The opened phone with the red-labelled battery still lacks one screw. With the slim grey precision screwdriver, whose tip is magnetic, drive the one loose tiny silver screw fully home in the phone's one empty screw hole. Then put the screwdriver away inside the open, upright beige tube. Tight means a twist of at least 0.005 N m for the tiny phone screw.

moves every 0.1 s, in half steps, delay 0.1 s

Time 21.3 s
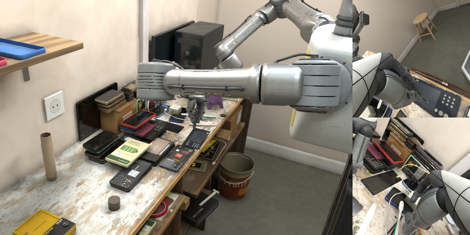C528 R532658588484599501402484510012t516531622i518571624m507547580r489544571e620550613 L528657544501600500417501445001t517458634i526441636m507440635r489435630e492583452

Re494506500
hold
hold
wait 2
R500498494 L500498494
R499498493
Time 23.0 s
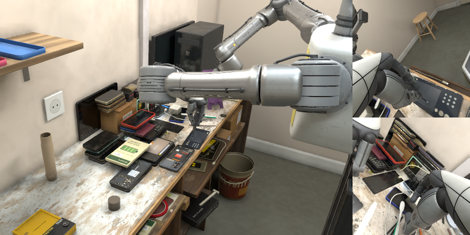C528 R531659588483599501402483508012t516531622i518571624m507547580r489544571e620551613 L528661545501600500417501445001t517458634i526441636m507440635r489435630e493585453

hold
hold
L500496497
L500496494
L500494494
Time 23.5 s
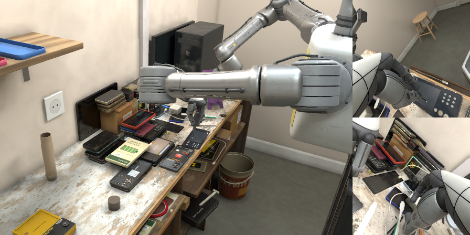C528 R531659588483599501402483508012t516531622i518571624m507547580r489544571e620551613 L528661545501600500417501445001t517458634i526441636m507440635r489435630e493585453

L502494496
L500492497
L500490497
L500488497
L500488497
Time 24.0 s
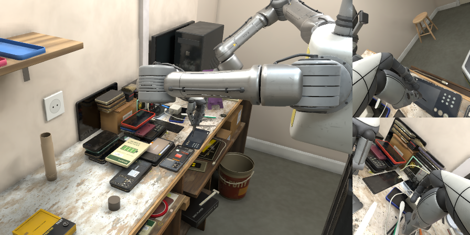C528 R531659588483599501402483508012t516531622i518571624m507547580r489544571e620551613 L528659544501600500417501445001t517458634i526441636m507440635r489435630e492584453

L500488497
hold
hold
hold
hold
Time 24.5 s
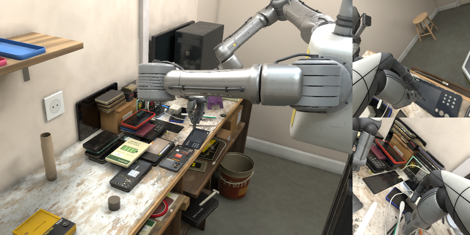C528 R531659588483599501402483508012t516531622i518571624m507547580r489544571e620551613 L527658544501600500417501445001t517458634i526441636m507440635r489435630e492583452

hold
hold
hold
hold
hold
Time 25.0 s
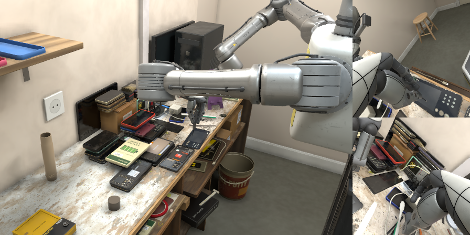C528 R531659588483599501402483508012t516531622i518571624m507547580r489544571e620551613 L527658544501600500417501445001t517458634i526441636m507440635r489435630e492583452

L499494493500504500500
L498490486499512499500
R500496494 L491482476499522496500
R500496492 L487478466497532494500
R498494480500496503500e506518503 L483476453495540494500
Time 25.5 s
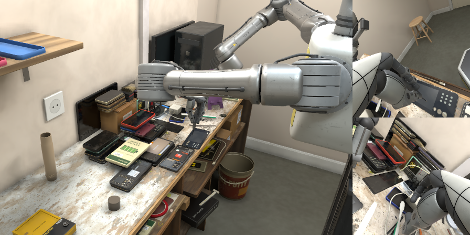C528 R531658588483599501402483508012t516531622i518571624m507547580r489544571e620551613 L526655541503600499411502454001t517458634i526441636m507440635r489435630e492583451

R494494467500492506500e510532505 L482480443496548496500
R490492452500490508500e511538506 L483486434497552497500
R487488439501486510500e504542504 L483492429496554498500
R484486430500484511500e504544504 L481494424497556500500
R484488427500484511500e500552503 L481496424499556501500
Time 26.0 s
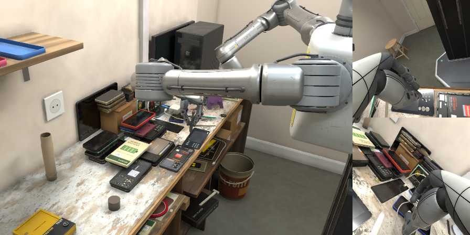C528 R528656577477597500403477499012t516531622i518571624m507547580r489544571e622560614 L521652525504600495400504497001t517458634i526441636m507440635r489435630e490581449

R484492427498484510500e497556503 L481498424499556501500
R484494427497484511500e496560498 L483498423497556500500
R484498427498482513500e496564498 L483496423497556500500
R486504429498482513500e495572494 L484498424497556500500
R484508427498482513500e495580491 L484502427499554501500
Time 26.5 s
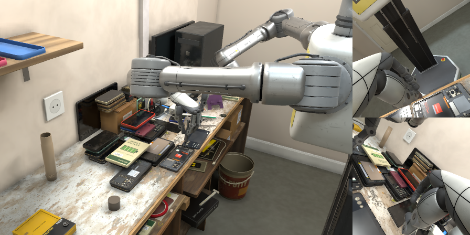C528 R523655558469595495406468485012t516531622i518571624m507547580r489544571e622576614 L516652506501600494411504545001t517458634i526441636m507440635r489435630e488576444

R483508429495482513500e491578487 L484502433499552501500
R485508434497484511500e491570487 L485506440499548501500
R488508443498486510500e491560487 L488510451499542501500
R492504459498490507500e492544488 L493514463497532500500
R495502474497494506500 L495516472499524499500
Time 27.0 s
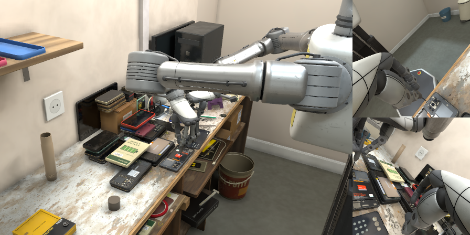C528 R519658542461591488413460472012t516531622i518571624m507547580r489544571e620592611 L512654491498600494437503578001t517458634i526441636m507440635r489435630e486573441

R499500487 L498514483500514500500
R502500493 L499512490500508500500
L500508494
L500506497
hold
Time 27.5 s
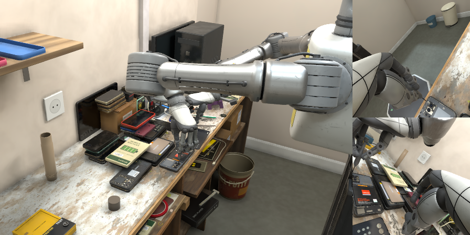C528 R519658539460591486414458472012t516531622i518571624m507547580r489544571e620594610 L512657489498600494445504583001t517458634i526441636m507440635r489435630e487574441

hold
hold
hold
L499500499497500497500
L497502500496500496500
L497502500496500496500
